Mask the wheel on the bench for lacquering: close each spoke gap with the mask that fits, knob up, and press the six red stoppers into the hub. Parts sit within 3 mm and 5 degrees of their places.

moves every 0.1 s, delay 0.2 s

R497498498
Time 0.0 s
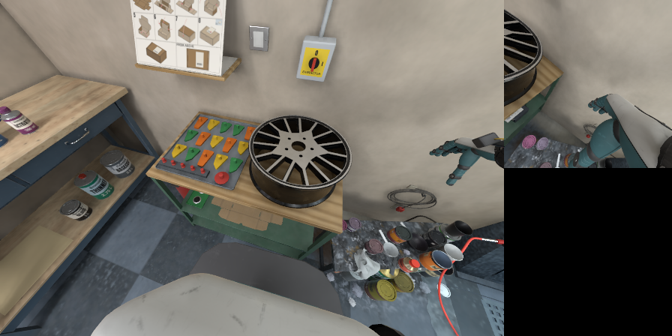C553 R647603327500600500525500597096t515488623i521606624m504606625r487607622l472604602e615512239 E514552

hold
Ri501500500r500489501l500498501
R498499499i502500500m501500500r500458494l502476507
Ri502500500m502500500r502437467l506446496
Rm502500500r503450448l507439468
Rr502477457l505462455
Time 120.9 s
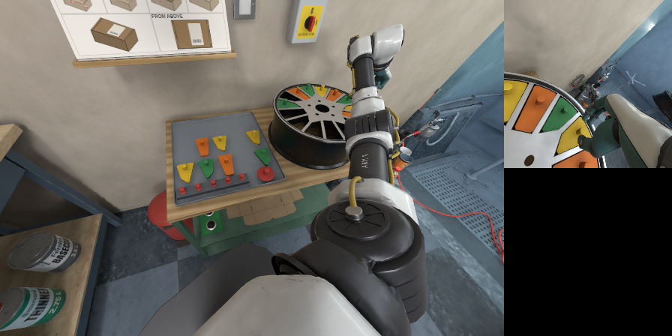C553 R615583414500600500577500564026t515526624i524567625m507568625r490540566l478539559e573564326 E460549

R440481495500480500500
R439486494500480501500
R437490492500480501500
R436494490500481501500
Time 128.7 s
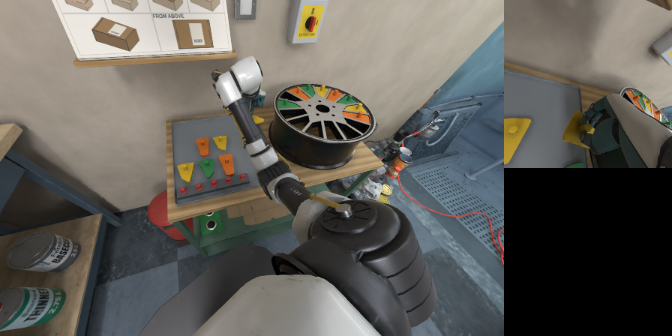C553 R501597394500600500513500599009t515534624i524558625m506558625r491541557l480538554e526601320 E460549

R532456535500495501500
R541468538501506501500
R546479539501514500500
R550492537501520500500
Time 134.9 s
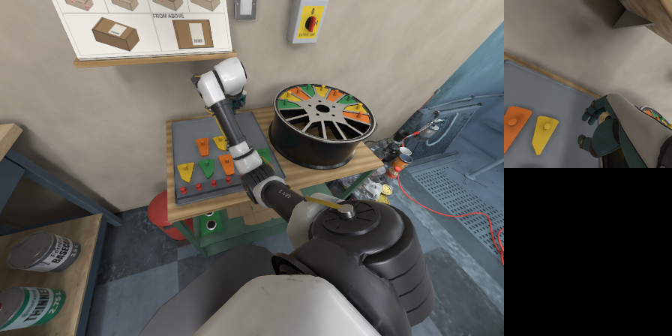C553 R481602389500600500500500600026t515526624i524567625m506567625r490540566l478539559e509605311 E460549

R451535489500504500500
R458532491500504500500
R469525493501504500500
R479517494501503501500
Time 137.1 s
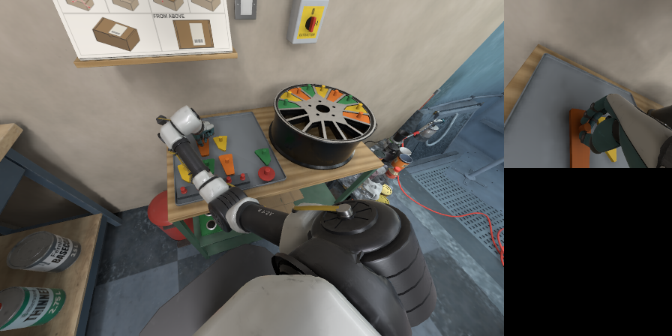C553 R451633383500600500509500600010t515534624i523559625m506558625r490540564l479539557e490609294 E460549

Rl501499499
Rl501499499
hold
Rl501499499
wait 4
R500488499
R501476499
R505461498500497500500
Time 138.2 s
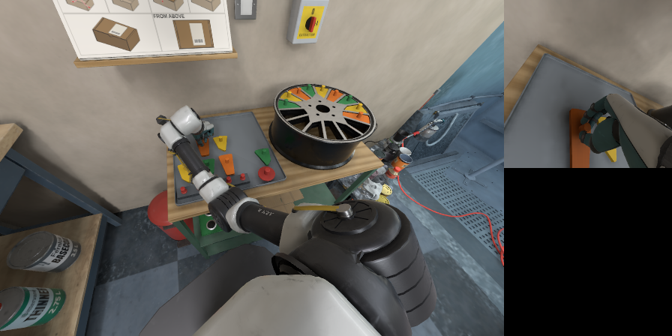C553 R451633383500600500509500600010t515534624i523559625m506558625r490540563l480538555e490609294 E460549

R512453497500493499500
R525450497500487499500
R535451497500482500500
R542456498500478500500
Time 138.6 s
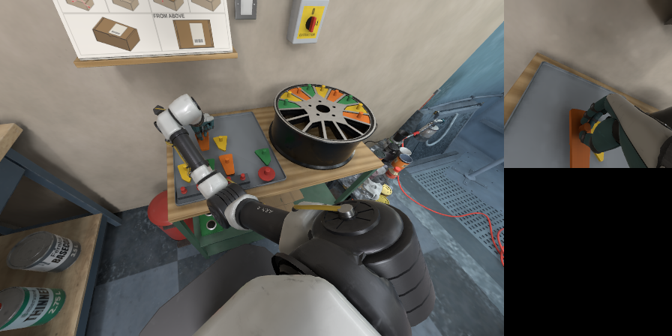C553 R454619382500600500503500600010t515534624i523559625m506558625r490540563l480538555e491606297 E460549

R543460499500477500500
R543464500500477500500
R542467501499477500500
R540470502499478500500
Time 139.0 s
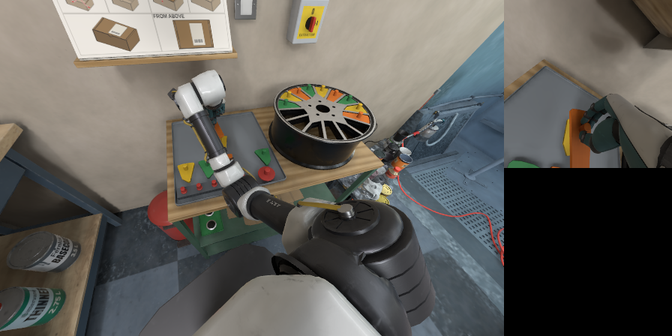C553 R470603382500600500475500597010t515534624i523559625m506558625r490540563l480538555e505607308 E460549

R539473503500479500500
R537476504500480500500
R537477504500481500500
R537478505499481501500
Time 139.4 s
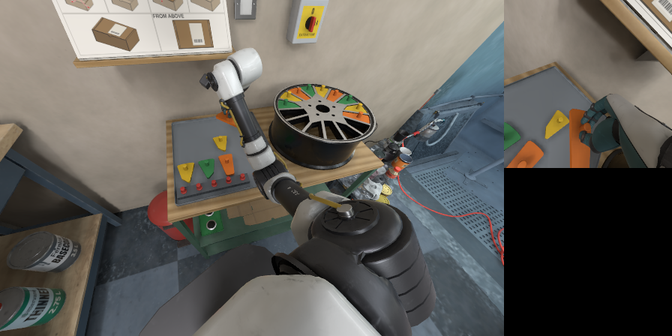C553 R484593383500600500451500587010t515534624i523559625m506558625r490540563l480538555e523603317 E460549

R539480506499480501500
R541481508499479501500
R543481510500478501500
R546483511500478501500
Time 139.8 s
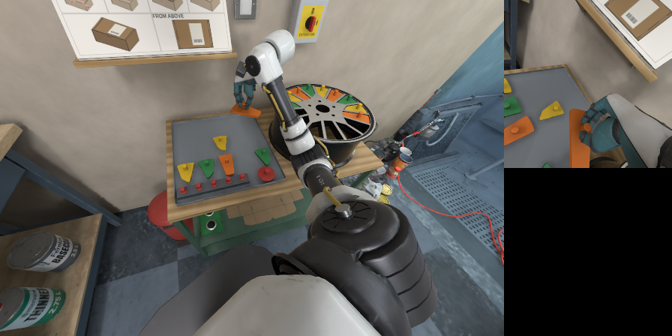C553 R499585386501600500429501571010t515534624i523559625m506558625r490540563l480538555e551592324 E460549

R549487512500477501500
R549492513500478501500
R549496513500479501500
R549503512500480500500
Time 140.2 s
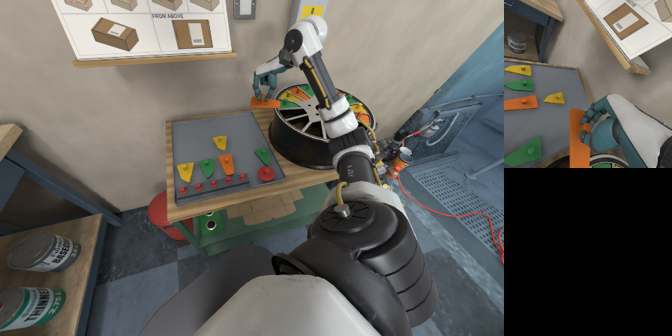C553 R518579391501600500410501543010t515534624i523559625m506558625r490540563l480538555e573572324 E460549

R549509511500481500500
R544517508500484500500
R536521505500488500500
R521524501
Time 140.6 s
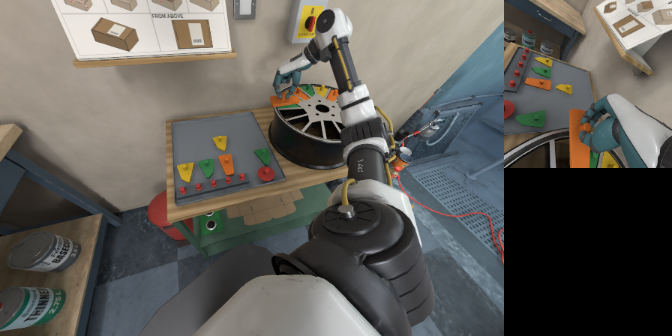C553 R538582397500600500402500518010t515534624i523559625m506558625r490540563l480538555e574568325 E460549

R508521499501498499500
R501513497
hold
hold
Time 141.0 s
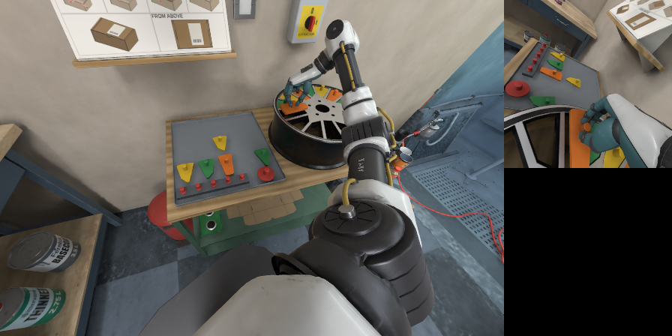C553 R545591398500600500401500510010t515534624i523559625m506558625r490540563l480538555e575569323 E460549

hold
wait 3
R499498497
hold
hold
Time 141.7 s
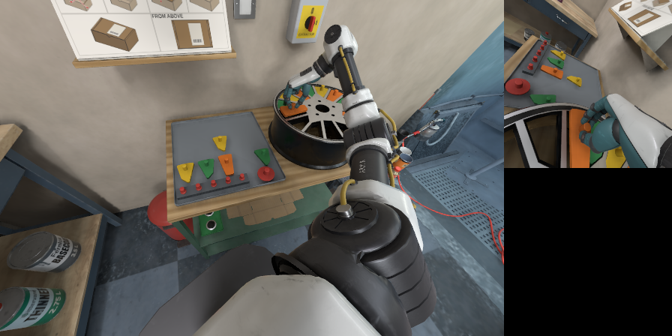C553 R545592398500600500401500510010t515534624i523559625m506558625r490540563l480538555e576569323 E460549

hold
R501500498500499500500
R502501498
R501502498500499500500
R500502498
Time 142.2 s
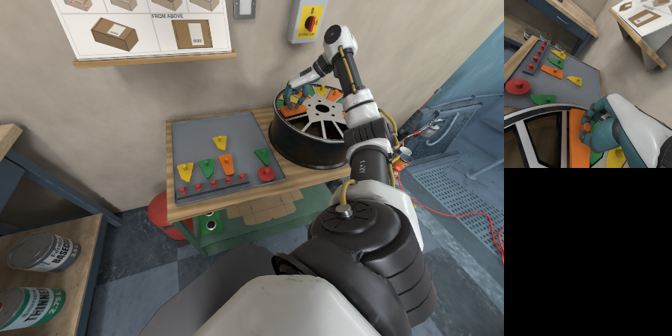C553 R545592398500600500400500510010t515534624i523559625m506558625r490540563l480538555e576569323 E460549

R499502498
R500502498
R500502498
R500503498
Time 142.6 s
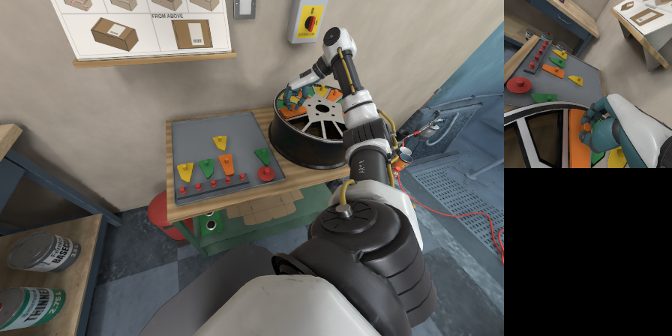C553 R545593398500600500400500509010t515534624i523559625m506558625r490540563l480538555e576569323 E460549

R500504498
R500505497
R500503497
hold
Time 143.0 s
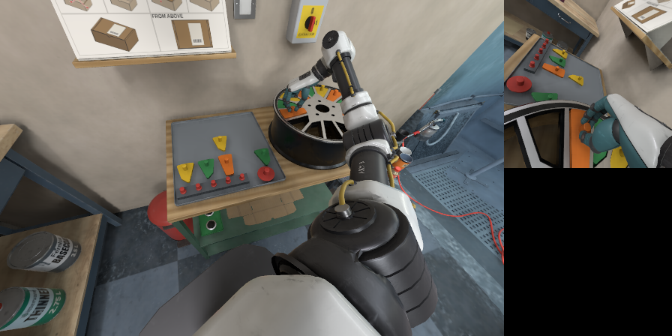C553 R545595398500600500400500509010t515534624i523559625m506558625r490540563l480538555e576570323 E460549

hold
Rt501506499i499497499m500498499l500500499
Rt500502500i500499500m500499500l500500499
Rt500499500i500501500m500501500l501500500
Rt500497500i500503500m500503500l500500501
Rt500495500i500505500m500505500
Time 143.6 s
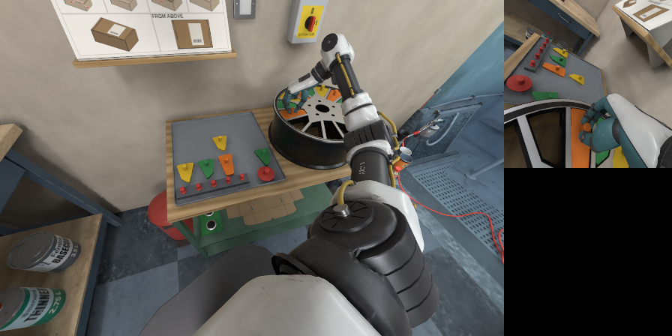C553 R545597398500600500400500509011t515533625i523560626m506558625r490540563l479538554e577570322 E460549

Rt500493500i500508500m500509500r500500502l500500501
Rt500495500i500505500m500506500l500500502
Rr500500502
Rr500500502
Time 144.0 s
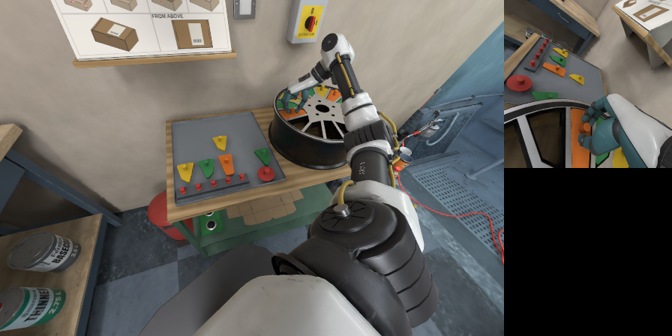C553 R545597398500600500400500509025t515527625i523567626m506567625r490540564l479538556e577570322 E460549

Rl500501501
hold
R500497498l500501501
R500495498l500500501
R500488498l500500501
R498479497l500501501
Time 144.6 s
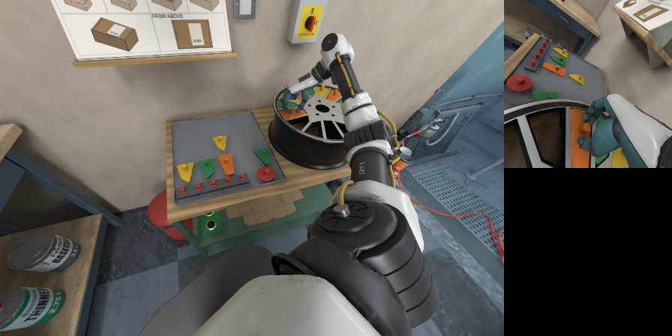C553 R545596398500600500400500509026t515526625i523567626m506567625r490540566l478539558e577570322 E460549

R489470494500499500500
R478468489500498500500
R463474481500497500500
R453485475500497500500
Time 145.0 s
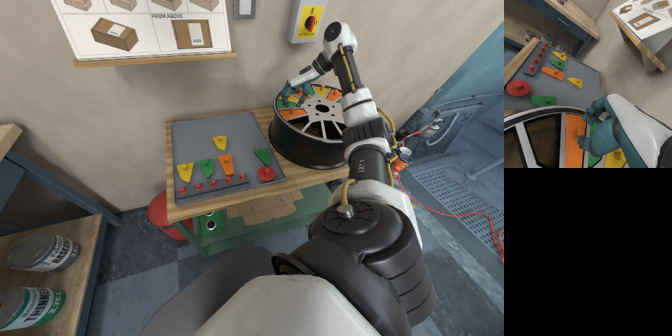C553 R543588397500600500400500508026t515526625i523567626m506567625r490540566l478539559e575569324 E460549

R447497470500497500500
R446506469500497500500
R447514469
R448519469500498501500
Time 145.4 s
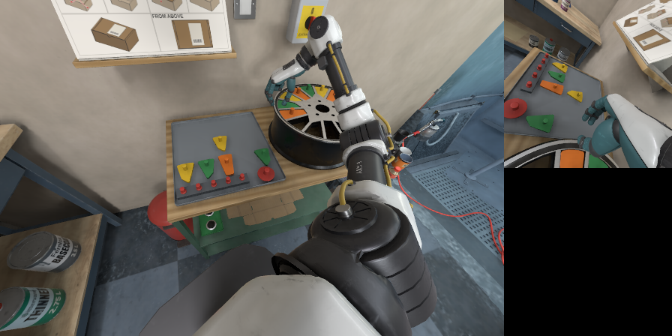C553 R522585386501600500400501504026t515526625i523567626m506567625r490540566l478539559e574572323 E460549

R450525469500497501500
R453529469
R456534470500498500500
R458537471500498500500
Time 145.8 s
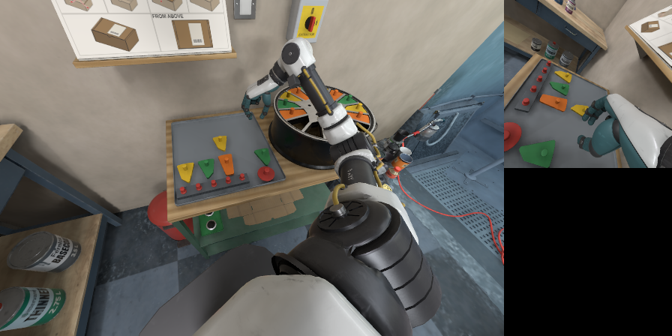C553 R505593376500600501400500501026t515526625i523567626m506567625r490540566l478539559e572580322 E460549

R462541473500497500500
R464543475
R470542478500498500500
R475538481
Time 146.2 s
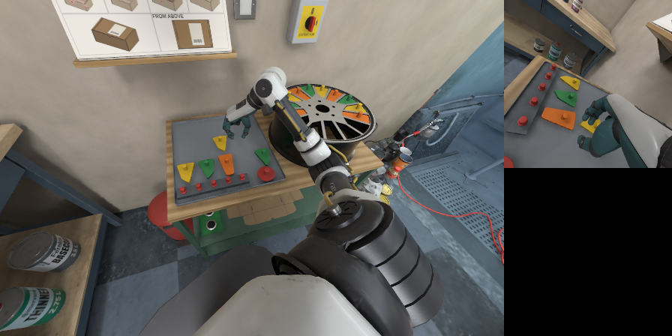C553 R490609365501600500400501498026t515526625i523567626m506567625r490540566l478539559e561596318 E460549

R483530486
R489521490
R495511495
hold
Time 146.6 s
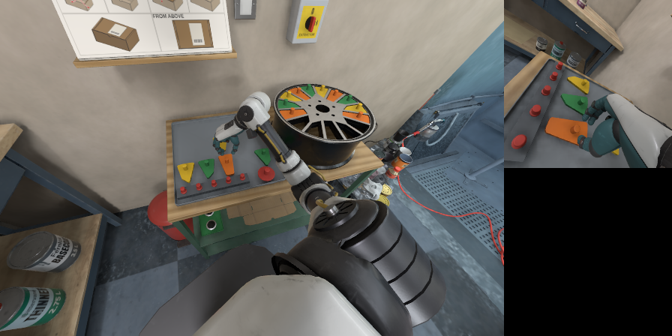C553 R481624359500600500400500497026t515526625i523567626m506567625r490540566l478539559e549611308 E460549

hold
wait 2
R499498499
R499498500
hold
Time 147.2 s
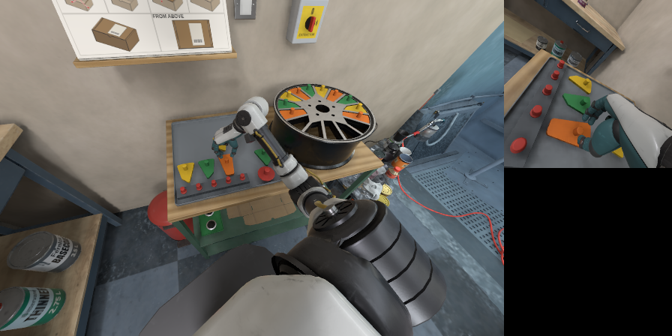C553 R480625359500600500400500497026t515526625i523567626m506567625r490540566l478539559e549612307 E460549

hold
hold
R501507498t500506500i500494500m500495500
R501515497
R501520497t500506500i500494500m500495500
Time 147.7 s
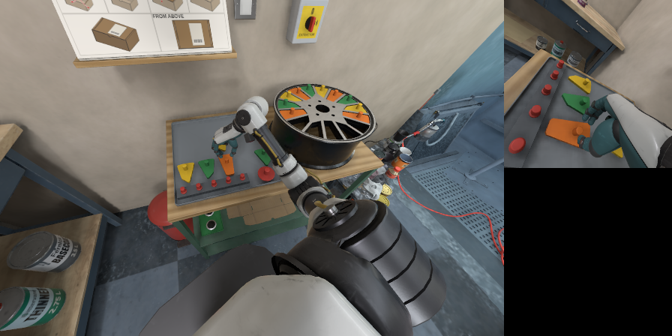C553 R480625359500600500400500497026t515526625i523567626m506567625r490540566l478539559e548612307 E460549

R500516498t500505500i500494500m500495500
R500510499t500505500i500494500m500495500
Rt500505500i500494500m500495500
R500500499t500504499i500498499m500499499
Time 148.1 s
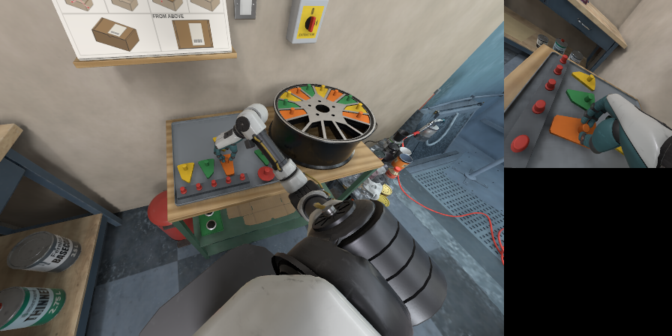C553 R480632358500600500400500497013t515533625i523560626m506561625r490540566l478539559e549614304 E460549

Rt501508497i499497498m500498498r500500498l501500499
Rt501513495i499495497m500496497r500500497l501500497
Ri499494498m500495498
Rr500500497l501500497
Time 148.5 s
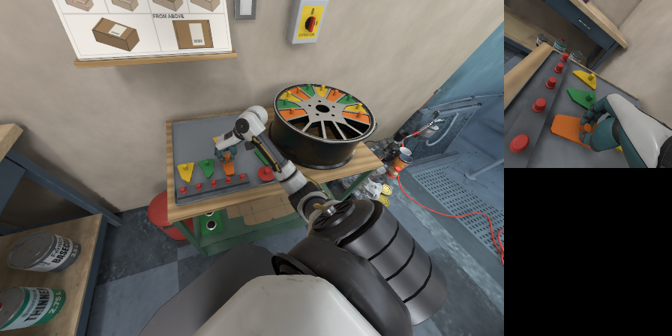C553 R480633359500600500400500497010t515534625i524558626m506560625r490540566l478539559e549615304 E460549

Rl501499499
Rl501499499
Rl501499499
hold
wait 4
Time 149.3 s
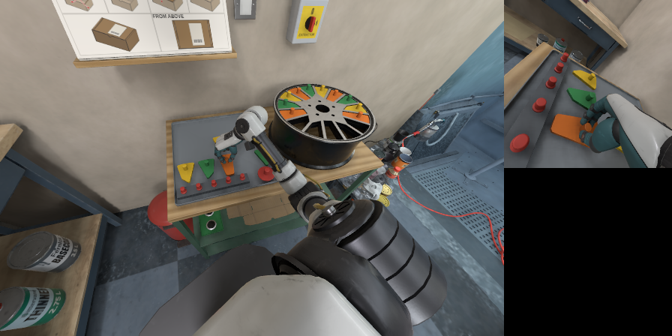C553 R480633359500600500400500497009t515535624i524557626m506559625r490540562l480538555e549615304 E460549

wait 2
R500489499
R500478499
R499463500500501500500
R499455502500503500500
R498453508500511500500
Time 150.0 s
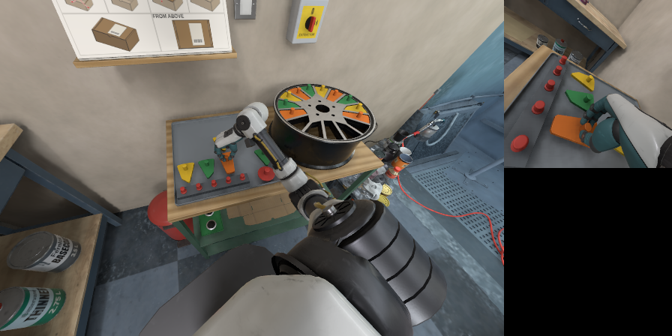C553 R480626359500600500400500497009t515535624i524558626m506560625r490540562l480538555e549612307 E460549

R498458515500518500500
R497469518500522500500
R497479517500521500500
R497488513500517500500
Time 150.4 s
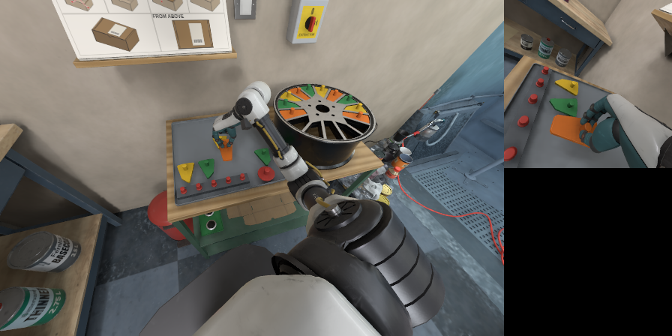C553 R480611364500600500401500517009t515535624i524558626m506560625r490540562l480538555e546608313 E460549

R498492509501512500500
hold
hold
R500498499500500500500
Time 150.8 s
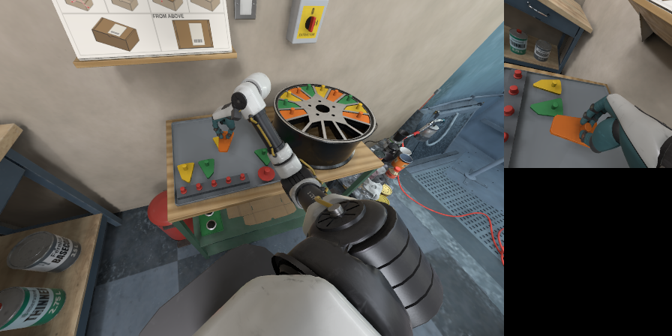C553 R479608368500600500406500534009t515535624i524558626m506560625r490540562l480538555e542608313 E460549

hold
hold
B500501497
B501505487
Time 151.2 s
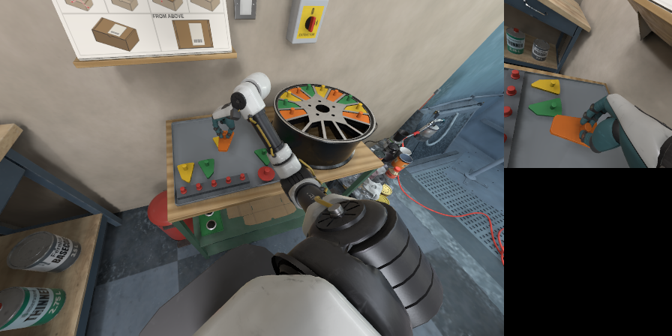C553 R479608368500600500406500534009t515535624i524558626m506560625r490540562l480538555e541608313 E460549

B502511472
B503517457
B504522444
B505527434
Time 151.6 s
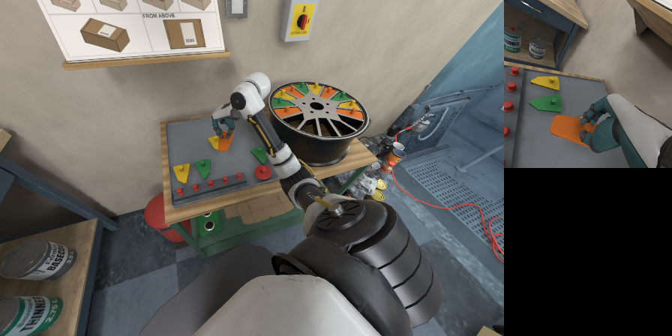C553 R479608368500600500406500534009t515535624i524558626m506560625r490540562l480538555e540608314 E460549

B505529428
B506530423
B506530423
B506529426
